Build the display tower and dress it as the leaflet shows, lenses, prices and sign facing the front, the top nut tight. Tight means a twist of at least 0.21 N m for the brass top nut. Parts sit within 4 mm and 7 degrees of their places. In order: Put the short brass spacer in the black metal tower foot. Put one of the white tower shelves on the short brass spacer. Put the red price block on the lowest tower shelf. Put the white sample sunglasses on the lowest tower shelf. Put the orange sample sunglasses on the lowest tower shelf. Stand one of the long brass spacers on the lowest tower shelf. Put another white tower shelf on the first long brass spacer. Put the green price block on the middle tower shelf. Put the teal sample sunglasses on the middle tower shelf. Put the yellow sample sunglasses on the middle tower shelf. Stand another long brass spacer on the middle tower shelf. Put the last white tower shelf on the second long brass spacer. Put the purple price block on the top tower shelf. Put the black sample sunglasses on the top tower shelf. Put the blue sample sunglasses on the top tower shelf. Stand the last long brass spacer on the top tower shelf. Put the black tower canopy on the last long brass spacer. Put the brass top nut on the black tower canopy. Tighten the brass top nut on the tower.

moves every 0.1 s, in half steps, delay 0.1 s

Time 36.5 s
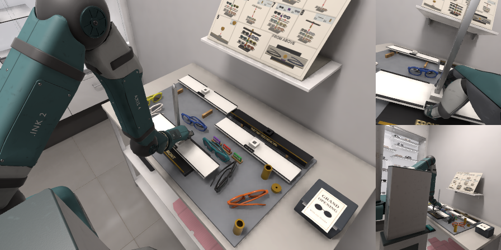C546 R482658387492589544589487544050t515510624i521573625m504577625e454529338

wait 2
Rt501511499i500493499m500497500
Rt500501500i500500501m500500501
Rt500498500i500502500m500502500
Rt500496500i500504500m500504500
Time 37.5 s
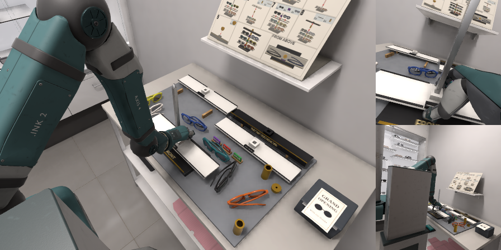C546 R482658387492589544589487544066t515504625i521585626m504585625e454529338

R501492497t500504500
R504476492500502500500
R509468482500504500500
R515470470500508500500
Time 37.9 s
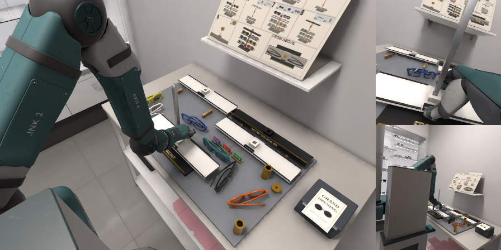C546 R483655386492589544589487543063t515508624i521586626m504585625e454527336

R520476464500510500500
R519482467500508500500
R514490479500506500500
R507496489
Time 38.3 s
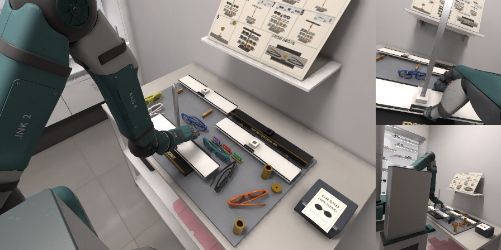C546 R486650379495589545592487537062t515508625i521586626m504585625e453522331

hold
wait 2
Ri500501500m500499500
Rt500495500i499506500m500489498
Rt500488500i497513500m500467479
